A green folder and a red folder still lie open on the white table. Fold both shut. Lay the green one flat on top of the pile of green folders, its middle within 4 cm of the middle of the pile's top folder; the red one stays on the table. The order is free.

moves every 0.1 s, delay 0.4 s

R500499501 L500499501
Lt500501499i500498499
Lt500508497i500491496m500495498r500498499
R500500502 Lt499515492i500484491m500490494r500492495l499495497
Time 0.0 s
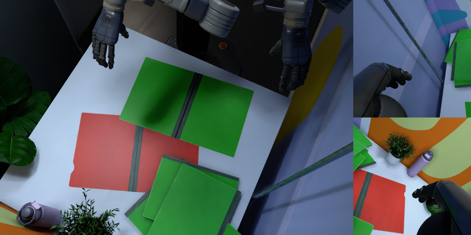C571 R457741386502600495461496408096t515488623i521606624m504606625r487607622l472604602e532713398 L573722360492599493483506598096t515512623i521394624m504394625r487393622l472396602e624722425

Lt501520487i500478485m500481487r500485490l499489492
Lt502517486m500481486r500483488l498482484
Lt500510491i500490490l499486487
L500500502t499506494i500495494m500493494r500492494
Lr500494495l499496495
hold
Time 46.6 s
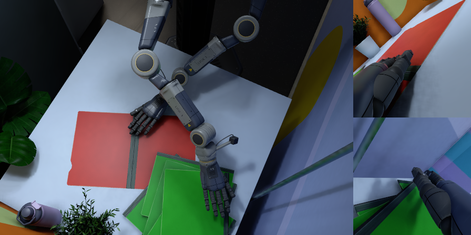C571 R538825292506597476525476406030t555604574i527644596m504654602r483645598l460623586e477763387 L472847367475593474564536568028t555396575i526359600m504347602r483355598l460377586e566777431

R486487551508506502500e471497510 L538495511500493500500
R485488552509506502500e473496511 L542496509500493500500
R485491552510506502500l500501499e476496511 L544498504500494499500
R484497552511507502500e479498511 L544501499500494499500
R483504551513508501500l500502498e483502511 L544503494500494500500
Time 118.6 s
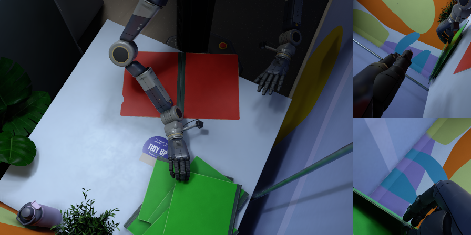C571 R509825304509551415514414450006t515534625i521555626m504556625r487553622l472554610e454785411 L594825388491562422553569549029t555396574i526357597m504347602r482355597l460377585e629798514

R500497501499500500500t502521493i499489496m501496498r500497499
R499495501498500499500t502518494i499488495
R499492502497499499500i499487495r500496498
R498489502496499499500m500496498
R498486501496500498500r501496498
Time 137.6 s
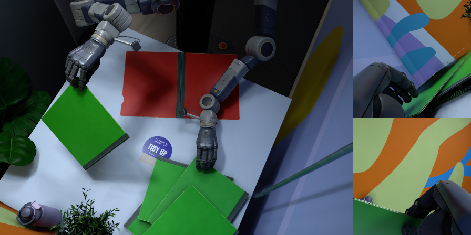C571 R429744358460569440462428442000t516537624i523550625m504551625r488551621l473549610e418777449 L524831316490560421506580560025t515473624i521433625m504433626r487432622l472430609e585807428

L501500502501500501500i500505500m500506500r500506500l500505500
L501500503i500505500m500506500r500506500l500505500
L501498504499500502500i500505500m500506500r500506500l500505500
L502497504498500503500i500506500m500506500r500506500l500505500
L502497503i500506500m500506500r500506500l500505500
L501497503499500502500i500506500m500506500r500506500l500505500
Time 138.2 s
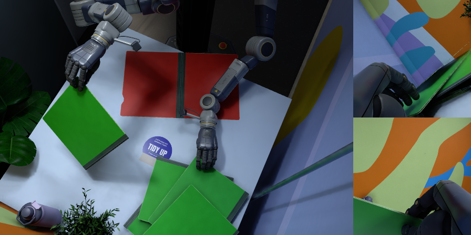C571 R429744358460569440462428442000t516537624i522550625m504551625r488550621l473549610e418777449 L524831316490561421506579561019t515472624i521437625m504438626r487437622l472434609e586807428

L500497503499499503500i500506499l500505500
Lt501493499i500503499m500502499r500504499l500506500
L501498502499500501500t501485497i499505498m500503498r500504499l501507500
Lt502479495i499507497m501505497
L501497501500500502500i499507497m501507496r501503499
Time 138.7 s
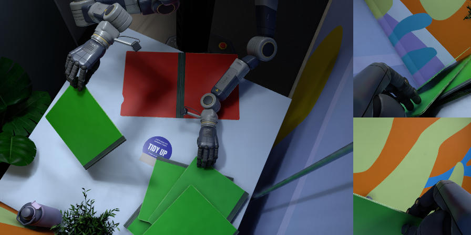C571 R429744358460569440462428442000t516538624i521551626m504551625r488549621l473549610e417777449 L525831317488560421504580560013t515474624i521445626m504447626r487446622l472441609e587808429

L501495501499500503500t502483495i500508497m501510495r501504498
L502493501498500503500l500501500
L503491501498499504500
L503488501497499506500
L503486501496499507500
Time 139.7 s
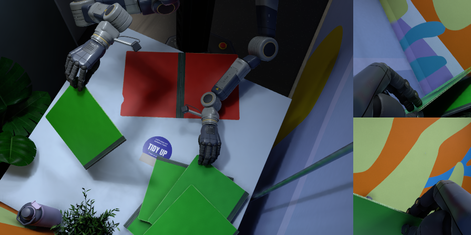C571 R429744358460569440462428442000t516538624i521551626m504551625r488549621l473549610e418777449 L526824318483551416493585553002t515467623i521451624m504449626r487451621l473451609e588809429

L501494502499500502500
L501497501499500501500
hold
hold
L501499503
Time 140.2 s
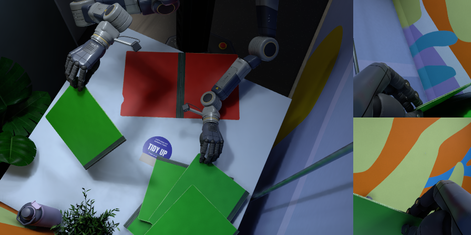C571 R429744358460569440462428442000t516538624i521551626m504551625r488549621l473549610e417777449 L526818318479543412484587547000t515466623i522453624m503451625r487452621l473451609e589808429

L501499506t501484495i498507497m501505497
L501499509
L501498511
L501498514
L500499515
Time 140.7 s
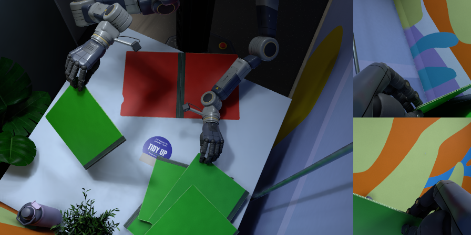C571 R429744358460569440462428442000t516538624i521551626m504551625r488549621l473549610e418777449 L526817318479542412484587546000t515467623i522453624m503452625r487452621l473451609e589809429

L501499514e506504504
L501499512
Rt503517494m500499499 L500499509
L500499507
hold
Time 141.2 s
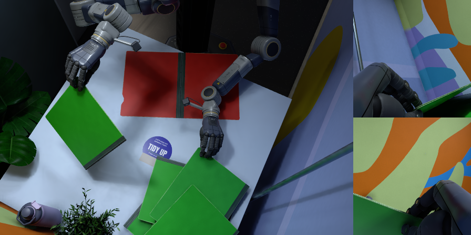C571 R429744358460569440462428442000t516538624i521551626m504551625r488549621l473549610e417777449 L526817324479542412483587546000t515466624i521453624m503451625r487452621l473451609e593812432

hold
hold
L501499504
L502499508
L503499514
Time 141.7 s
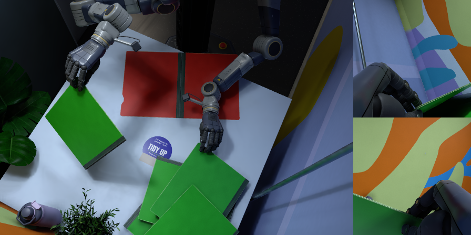C571 R429744358460569440462428442000t516538624i521551626m504551624r488549621l473549610e418777449 L526817328479542412483587546000t515466624i521453624m503451625r487452621l473451609e595814434

L503499519501500499500
L503500522501500498500
L504500524
L504500525500500499500t500485495m502505498
L504499524500500498500
L505499524500500498500
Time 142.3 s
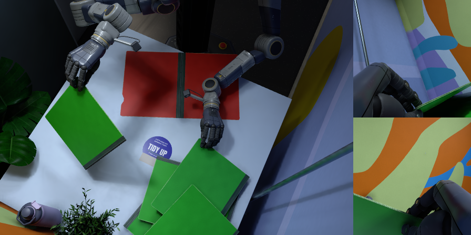C571 R429744358460569440462428442000t516538624i521551626m504551624r488549621l473549610e418777449 L527817333479543412484587547000t515466624i521452624m503451625r487452621l473451609e597817437

L505500524501500498500
L505501522501500497500e509508513
L505501521500500496500
L506501520501500495500
L506501519501500494500
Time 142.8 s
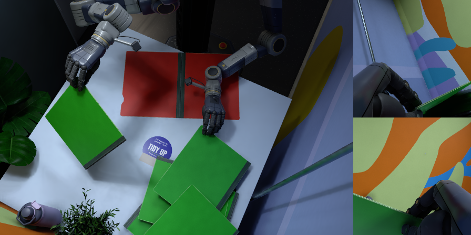C571 R429744358460569440462428442000t516538624i521551626m504551624r488549621l473549610e418777449 L529817345481544412487587547000t515466624i521452624m505451625r487452621l473451609e603824446

L507502519501500494500
L507502519501500494500
L507501518501500495500
L507501517500500496500
L507501516500500496500
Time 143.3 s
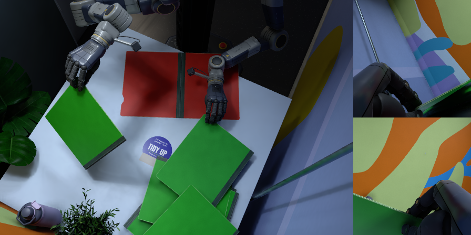C571 R429744358460569440462428442000t516538624i521551626m504551624r488549621l473549610e418777449 L532818357485547413495588548000t515466624i521452624m505451625r487453621l473451609e607829454

L507500515500500497500e505504515
L508501513500500498500
L507501511500500498500
L505500509
L503499506501500499500
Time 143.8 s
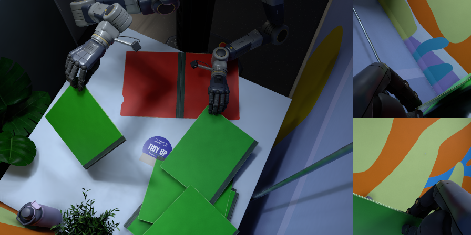C571 R429744358460569440462428442000t516538624i521551626m504551624r488549621l473549610e418777449 L536819366489548413503588548000t515466624i521452624m505451625r488453620l473451609e610833464

hold
L501500502
hold
hold
L501495501499500500500t502482494i499509496
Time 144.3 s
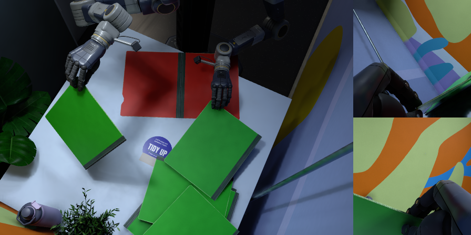C571 R429744358460569440462428442000t516538624i521551626m504551624r488549621l473549610e418777449 L539820372490548413506588548000t515466624i521452624m505451625r488453620l473451609e611834471

L501491500498500501500t502481493i499510496
L501485499496499502500t502480493
Rt502517493m501500500r500497499 L501479498494499502500t502481493i499511495
L501474498493500502500
L501472497493500502500
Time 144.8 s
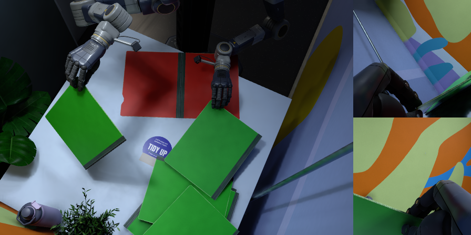C571 R429744358460569440462428442000t516538624i521551626m504551624r488549621l473549610e418777449 L539819372490548413507588548000t515466624i521452624m505451625r488453620l473451609e612834471

Rm500499500r501495498 L501472496494500503500
L501474495494500503500i502512494r500501500
L501476494495500502500e502492482
L501477493497500502500
L500477492498500502500
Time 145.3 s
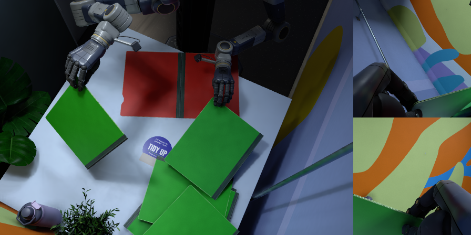C571 R429744358460569440462428442000t515538624i521551626m505552624r487550622l473549610e418777449 L540807370489538408503592538000t514465623i518452624m505452625r488453620l473451609e612833466

L500477493497500502500i502514494
L501478494497500502500
L501479494498500502500
L501479496498500502500i499512494r501502499
L501479498
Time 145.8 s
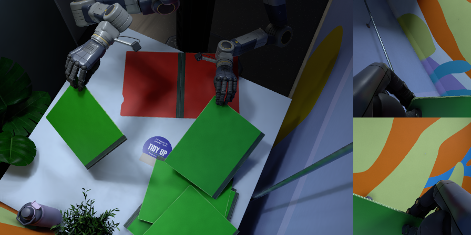C571 R429744358460569440462428442000t515538624i521551625m505552625r488549622l473549610e418777449 L539794365488531406499595531000t514464623i517452624m505452625r487454620l473451609e612829457

L501479498499500501500i498511495m499504498
L501480499499500501500i496509496e500490486
L501482500499500501500
L501484500498500501500
L500488500t501484494i498514493
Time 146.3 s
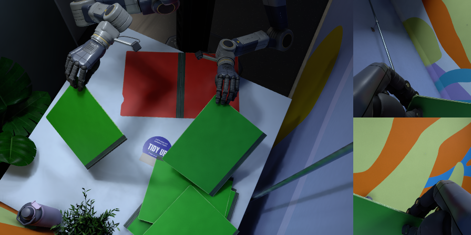C571 R429744358460569440462428442000t515538624i521551625m505552625r488549622l473549610e418777449 L539783362487527405496596528000t516465623i523452625m505452625r488453621l473451609e611825450

L500492501
Rt503517494 L501495501
Lt500482494i495508496
hold
hold
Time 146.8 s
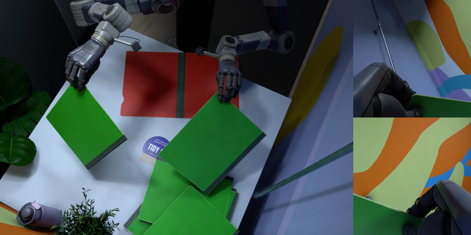C571 R429744358460569440462428442000t515538624i521551625m505552625r488549622l473549610e418777449 L539773361486526404494596527000t516464623i521451625m503452625r488453621l473451609e610821445

L501497501t500484494i498514493m501507496r500501500
L500495500499500500500
L499492497498499499500
L497490494497499498500i495509496
L495491488497499498500
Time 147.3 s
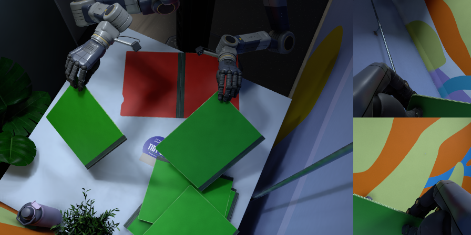C571 R429744358460569440462428442000t516538624i521551625m505551625r488549622l473549610e418777449 L539772361486526404494596527000t516464623i520450625m503451626r488454620l473451609e610821444

L494494481497499498500
L491497475i499513494m502507496
L489500472499499499500
L488501470499498499500i501514493e487483482
L489501470499498499500
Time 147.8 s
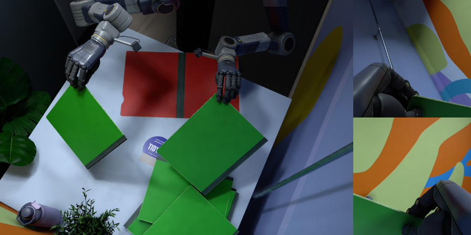C571 R429744358460569440462428442000t516538624i521551625m505551625r488549622l473549610e418777449 L538769357488523403497597524000t515464623i521451625m503451626r488454621l473451609e609818440

L489501470499499499500
L489502470499499499500
L489502470499498499500
L489501470499498499500
Rt504517494r501495497 L490502471
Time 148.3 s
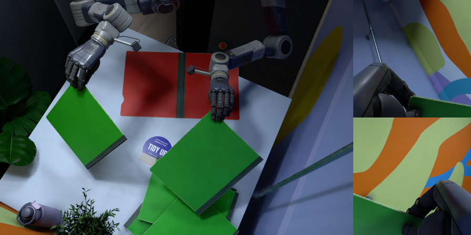C571 R429744358460569440462428442000t516538624i521551625m505551625r488549622l473549610e418777449 L532769340492522403499598522000t514465623i519452624m504451626r488454621l473451609e602809431

L491504474499499499500
L493507478
Rm500497498r501496498 L496509481500499500500
L498511483
L498512486500499500500
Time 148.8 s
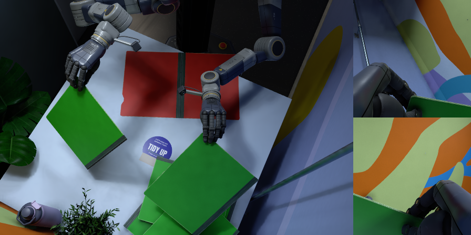C571 R429745358460569440462428442000t516538624i521551625m505551625r488549621l473549610e418777449 L526770324494521402500598521000t514465623i519452624m504451626r488454621l473451609e591800424

L499513489501499500500
L500514491502499500500i500513494r500500501
L500516496502500500500
L500519501503500500500
Rt503517494m500499499r500497499 L501521504505500500500i498510495r500501499
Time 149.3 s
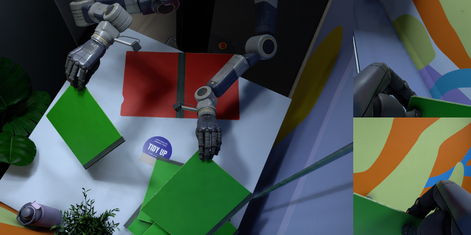C571 R429744358460569440462428442000t516538624i521551625m505550624r488548621l473549610e418777449 L523776311497522402500598522000t514465623i519452624m504451626r488454621l473451609e581793421

L501521506505500500500
L502521507505500500500
Rr501496498 L502522507505500500500
L501522507506500500500i499511495r500499501
L501523508506500500500
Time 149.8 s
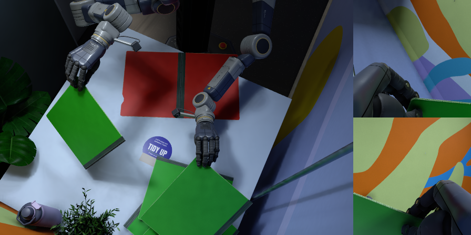C571 R429744358460569440462428442000t516538624i521551625m505551624r488549621l473549610e418777449 L522787308497528404500596528000t515465623i522453624m504451626r488454621l473451609e578794422

L501523508506500500500i500512494
L501523507506500500500i501514493r500501500
L500522507506500500500m500504498r500502499
L500521506505500500500t501481493i500511495
L501521505505500500500i499507497
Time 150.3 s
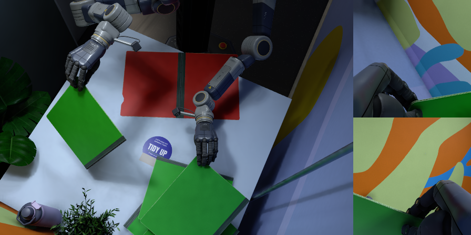C571 R429744358460569440462428442000t516538624i521551625m505551624r488549621l473549610e418777449 L522800312497538407500593538000t515465623i518453624m504452625r488454621l473451609e580800425

L501519504505500500500i498505498
L500517504505500500500
L500516503505500500500i498507496m501504498
L501516502506500501500i498509496
L501516502506500501500
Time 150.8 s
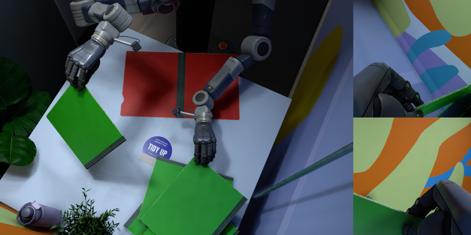C571 R429744358460569440462428442000t516538624i521551625m505551624r488549621l473549610e418777449 L523813315497547412500588547000t515467624i523455624m503453625r487455621l473451609e580804427

L501515502505500500500
L501513502505500500500
L501510501505500500500i499511495
L501507501
hold
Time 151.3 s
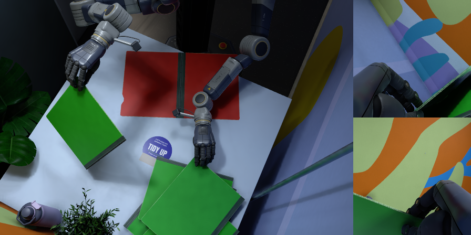C571 R429744358460569440462428442000t516538624i521551625m505551624r488549621l473549610e418777449 L522823316497555416500584555001t515467624i521452625m503451625r488455621l473451609e579806428

L500501501t501476492i499509496m501505498
hold
hold
hold
L500503501t500484495i498505498m500503499
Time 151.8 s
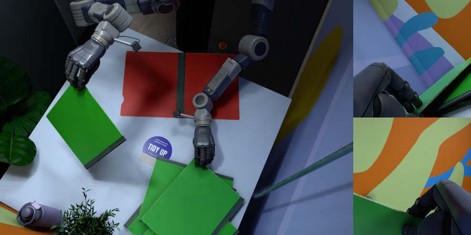C571 R429744358460569440462428442000t516538624i521551625m505551624r488549621l473549610e418777449 L523828316497557418500582557003t515470625i521452624m503451625r488455621l473451609e579807429

L500506501504501499500t500496499i499501499m500501499
L500507501t500501500i500499500m500499500r500499500l500499500
L501504501504500500500t500502500i501498500m500498500r500497500l500497500
L501502501t501502500i501497500m500496500r500496500l500496500
Rt502517494m500499500 L501501501t501504499i501493500m500492500r500492500l499494500
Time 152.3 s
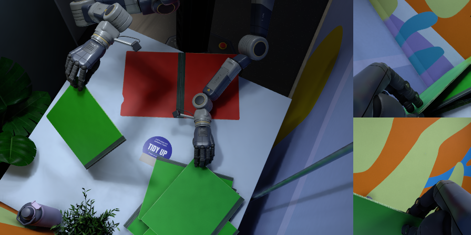C571 R429744358460569440462428442000t516538624i521551625m505551624r488549621l473549610e418777449 L522829316497558418500582558004t515471625i522452625m504450626r488455621l473451609e578807429

Lt501512499i502481500m500486499r499482501l499482501
L501499501i499479500m500489499r500485501l500485500
L500498501t500514500i498485500m500489500
L500499502t500513501i497496501r500492500l501493499
L500499504t500512501r500494500
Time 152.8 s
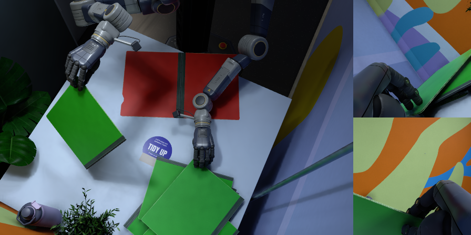C571 R429744358460569440462428442000t516538624i521551625m505551624r488549621l473549610e418777449 L522831317497561421501579561012t515473624i523446625m504444625r488449620l472446609e578807429

L501500507t500512501
L502501511t500511501e510506502
L502501514501501499500e513508504
L502501516t499511501
L503501517501501500500
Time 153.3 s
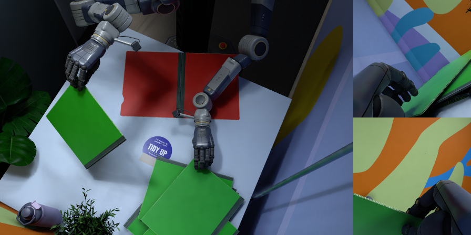C571 R429744358460569440462428442000t516538624i521551625m505551624r488549621l473549610e418777449 L522830317497561421501579561034t515479623i521430626m504431625r487431621l473429609e579807429

L505500518502501500500t499510501
L508498519503502500500
L513494521504503500500t499509501
L517491521505504499500t499507501
L516490517504504499500t499503501
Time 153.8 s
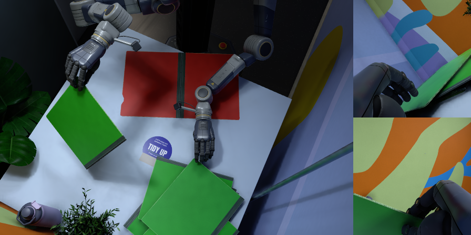C571 R429744358460569440462428442000t516538624i521551625m505551624r488549621l473549610e418777449 L523830325496563422502578563035t516481623i521430626m504431625r487430621l473428609e585812432

L511491513503503500500t500495500
L507490509502501501500t500490500
L506485507502498502500t500488499
L511478509503496505500e506498498
L518471512504495506500
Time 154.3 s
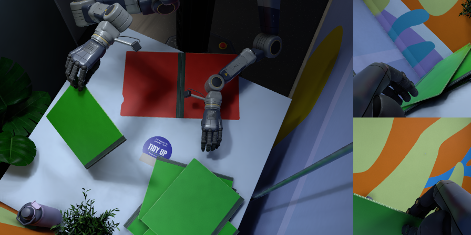C571 R429744358460569440462428442000t516538624i521551625m505551624r488549621l473549610e418777449 L530826335492569428507573568043t515489625i521430626m504431625r487430621l473428609e596820439

L526468516506495506500t500498500
L533469519507495506500
L539475521508495505500
L543482522508496504500e519502509
L545490523508497502500e521503513
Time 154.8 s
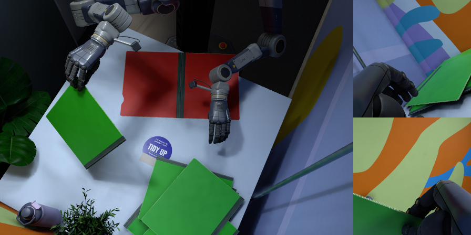C571 R429744358460569440462428442000t516538624i521551625m505551624r488549621l473549610e418777449 L536815340490573432498568573031t515476624i521430626m504431625r487430621l473428609e601820440

L546495524508497500500e520505517
L546499526507497499500e518507520
L545502527507498498500
L544505528507499497500
L542507530507500496500
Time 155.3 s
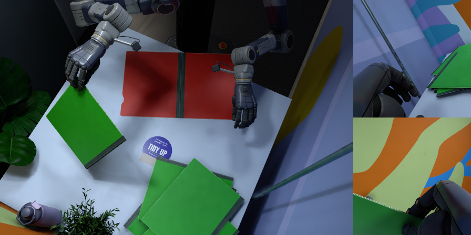C571 R429744358460569440462428442000t516538624i521551625m505551624r488549621l473549610e418777449 L559806352490581443488556582030t515476624i521430626m504431625r487430621l473428609e610822445

L540509531507500495500
L539510532507500495500e508508528
L534509530506500496500e506507526
L529508526505500496500
L520506520504500496500
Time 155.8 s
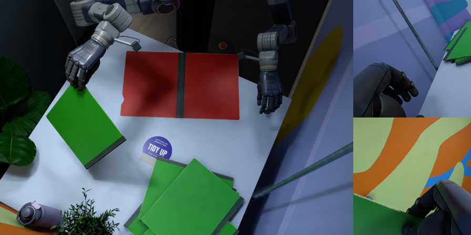C571 R429744358460569440462428442000t516538624i521551625m505551624r488549621l473549610e418777449 L581808366495588452488547587030t515476624i521430626m504431625r487430621l473428609e619827459

L513504513503500498500
L506502506502500499500
L502500502
hold
hold
